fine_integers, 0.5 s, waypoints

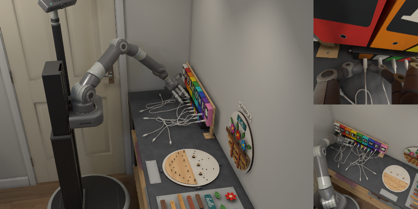R 761 328 891, 64 -13 -76, -1 -99 16, 12, tips 0 -20 159, 30 123 158, 0 15 161, -30 126 155. Base. Camera 216 -1889 2144, 13 85 -50, 99 -16 -1
76104,32777,89088,28049,623,10169,1173,0,-2005,15904,3034,12306,15844,0,1498,16128,-3034,12600,15546,0,0,0

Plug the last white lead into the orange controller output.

76188,32768,88611,25887,1333,12742,2149,0,-2313,15785,3034,12651,15500,0,2150,16036,-3034,12501,15645,-7,0,2
